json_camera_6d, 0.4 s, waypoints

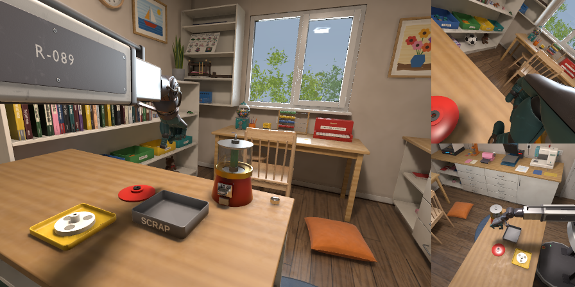R -164 12 761, -11 96 25, 17 -23 96, 19, tips 16 22 105, 17 75 105, 6 36 86, -9 31 78, -19 32 70. Base. Camera 380, 4 -97 -24
{"arm": {"position": [-0.164, 0.012, 0.761], "rotation": [-0.978, -0.152, 0.139, 0.172, -0.232, 0.957], "gripper": 0.019, "thumb": [0.016, 0.022, 0.105], "index": [0.017, 0.075, 0.105], "middle": [0.006, 0.036, 0.086], "ring": [-0.009, 0.031, 0.078], "little": [-0.019, 0.032, 0.070]}, "base": [0.000, 0.000, 0.000]}

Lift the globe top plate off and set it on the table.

{"arm": {"position": [-0.022, -0.042, 0.749], "rotation": [-0.968, -0.220, 0.118, 0.170, -0.231, 0.958], "gripper": 0.021, "thumb": [0.016, 0.021, 0.106], "index": [0.017, 0.076, 0.105], "middle": [0.006, 0.037, 0.087], "ring": [-0.009, 0.031, 0.077], "little": [-0.018, 0.032, 0.071]}, "base": [0.000, 0.000, 0.000]}
